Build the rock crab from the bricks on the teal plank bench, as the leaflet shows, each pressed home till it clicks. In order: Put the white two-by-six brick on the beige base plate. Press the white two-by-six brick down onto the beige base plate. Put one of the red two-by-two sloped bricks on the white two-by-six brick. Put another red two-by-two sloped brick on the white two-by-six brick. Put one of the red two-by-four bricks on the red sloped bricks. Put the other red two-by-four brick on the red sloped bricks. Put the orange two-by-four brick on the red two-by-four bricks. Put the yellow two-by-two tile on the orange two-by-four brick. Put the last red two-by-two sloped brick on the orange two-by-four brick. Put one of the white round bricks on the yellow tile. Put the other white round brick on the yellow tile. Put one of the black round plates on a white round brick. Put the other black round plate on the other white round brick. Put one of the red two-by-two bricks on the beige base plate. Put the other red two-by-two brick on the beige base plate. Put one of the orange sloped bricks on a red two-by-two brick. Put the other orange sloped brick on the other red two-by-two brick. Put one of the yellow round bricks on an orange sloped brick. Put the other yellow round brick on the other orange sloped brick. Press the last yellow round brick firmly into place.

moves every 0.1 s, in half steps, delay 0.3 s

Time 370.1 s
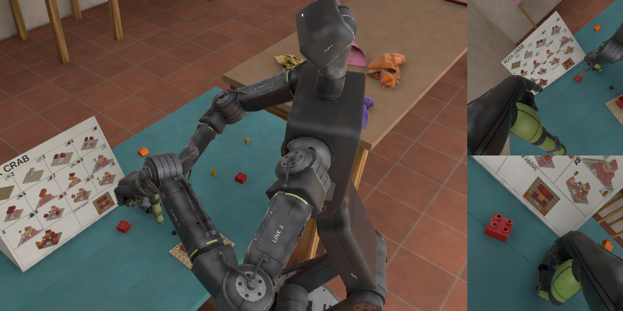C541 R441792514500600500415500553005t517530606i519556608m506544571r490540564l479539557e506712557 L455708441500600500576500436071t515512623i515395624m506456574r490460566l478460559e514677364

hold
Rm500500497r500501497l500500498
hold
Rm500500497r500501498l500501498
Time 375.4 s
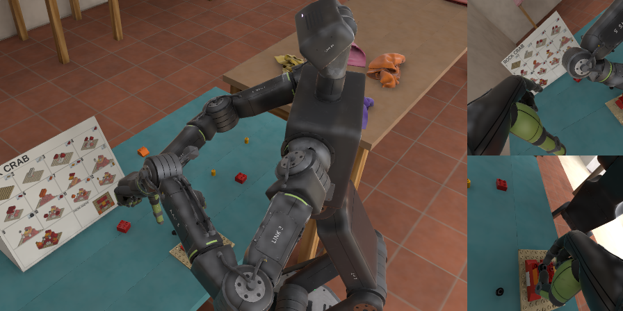C541 R480766485500600501598499522005t516530606i519556608m506545562r490543556l478542551e500702533 L455708441500600500576500436071t515512623i515395624m506456574r490460566l478460559e513678364

R532510441498564501500
R528522450498554501500
R517528471498534501500
R507530492
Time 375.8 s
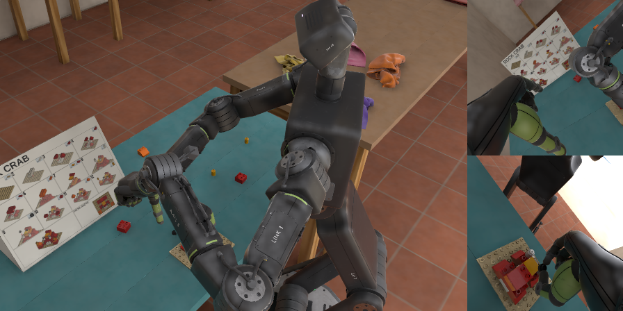C541 R488766470501600501593499463005t516530606i519556608m506545562r490543556l478542551e502707538 L455708441500600500576500436071t515512623i515395624m506456574r490460566l478460559e513678364

R501520502498502501500
hold
R503498501498500501500t501502498
hold
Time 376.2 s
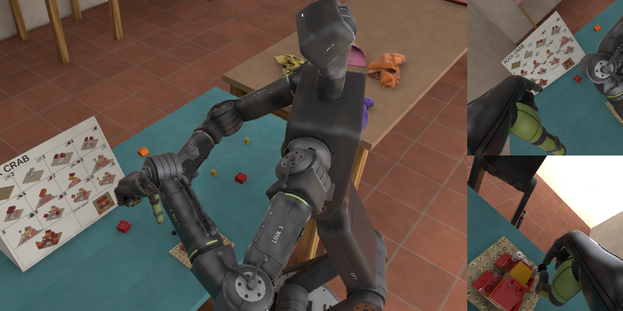C541 R490772466502600501586499450005t516530606i519556608m506545562r490543556l478542551e503710538 L455708441500600500576500436071t515512623i515395624m506456574r490460566l478460559e513678364

hold
hold
R500502504494500510500
R499504507488500520500
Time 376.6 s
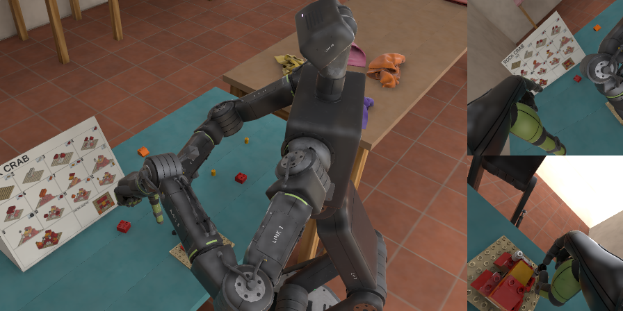C541 R490772466501600500586499449005t517530607i519556608m506545562r490543556l478542551e504711538 L455708441500600500576500436071t515512623i515395624m506456574r490460566l478460559e513678364

R501504506490500516500
R502504504495500507500
R502506499
R503506496
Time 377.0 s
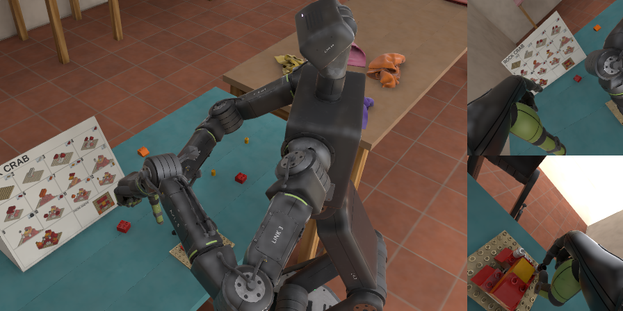C541 R489773467492599494586504449005t517530607i519556608m506545562r490543556l478542551e504712544 L455708441500600500576500436071t515512623i515395624m506456574r490460566l478460559e513678364

R504504495
R504504498
hold
hold
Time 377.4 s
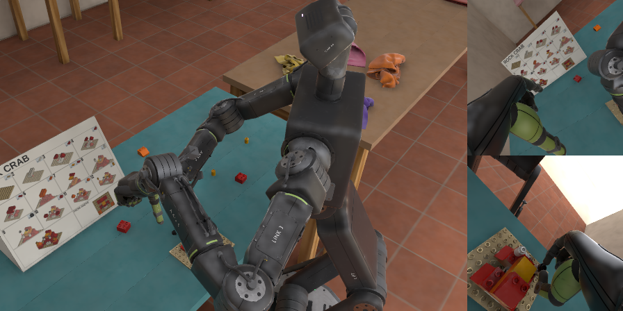C541 R489774466491599493586504449005t517530607i519556608m506545562r490543556l478542551e504712544 L455708441500600500576500436071t515512623i515395624m506456574r490460566l478460559e514678364

hold
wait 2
R503502501
R501506502
R501508502
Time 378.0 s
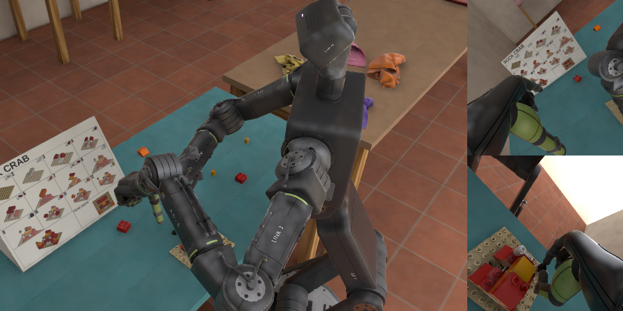C541 R489775466491599493586504449005t518530606i519556608m506545562r490543556l478542551e505713543 L455708441500600500576500436071t515512623i515395624m506456574r490460566l478460559e513678364

hold
hold
R501504502
hold
